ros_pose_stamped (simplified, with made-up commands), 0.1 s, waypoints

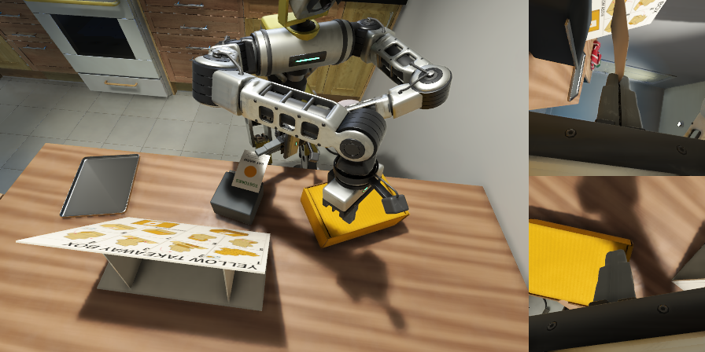R 589 -86 200, 25 12 -96, 43 -90 0, 0. L 330 -208 134, 27 -96 0, 1 0 100, 0. Base. Camera 725 -311 660, -51 15 -85, 27 96 1
right_pose: {position: {x: 0.5887, y: -0.0864, z: 0.2005}, orientation: {x: -0.966, y: -0.220, z: -0.135, w: 0.033}}
right_gripper: {position: 0.0000}
left_pose: {position: {x: 0.3298, y: -0.2081, z: 0.1344}, orientation: {x: 0.702, y: 0.098, z: 0.094, w: 0.700}}
left_gripper: {position: 0.0002}
base: {forward: 0.0000, left: 0.0000, turn_left: 0.000}

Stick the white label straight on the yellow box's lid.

right_pose: {position: {x: 0.5889, y: -0.0864, z: 0.2001}, orientation: {x: -0.965, y: -0.221, z: -0.138, w: 0.030}}
left_pose: {position: {x: 0.3643, y: -0.1517, z: 0.1382}, orientation: {x: 0.693, y: 0.166, z: 0.150, w: 0.685}}
left_gripper: {position: 0.0000}
base: {forward: -0.0001, left: 0.0000, turn_left: -0.001}
